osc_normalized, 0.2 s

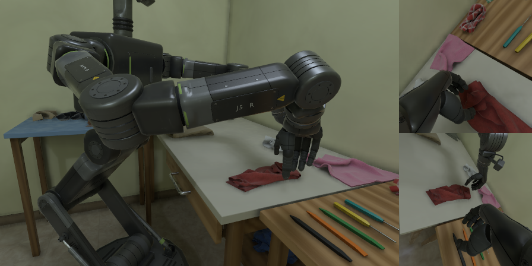R 573 -160 938, 0 0 -100, 8 100 0, 37, tips 15 21 124, 21 73 125, 4 73 125, -12 73 122, -28 75 109. L 571 118 881, -19 -10 -98, -87 -45 21, 46, tips 15 -17 124, 21 -77 125, 4 -77 125, -12 -78 121, -28 -80 109. Base. Camera 553 -667 1139, -34 90 -26, 93 36 4

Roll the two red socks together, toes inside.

[0.000, 0.000, 0.000, 0.000, 0.000, 0.000, 0.23, 0.000, 0.000, 0.000, 0.000, 0.000, 0.000, 0.000, 0.000, 0.000, 0.000, 0.000, 0.000, 0.000, 0.000, 0.000, 0.026, 0.015, -0.001, -0.004, 0.009, -0.014, 0.05, 0.000, 0.000, 0.000, 0.000, 0.000, 0.000, 0.000, 0.000, 0.000, 0.000, 0.000, 0.000, 0.000, 0.000, 0.000, 0.000, 0.000, 0.000]
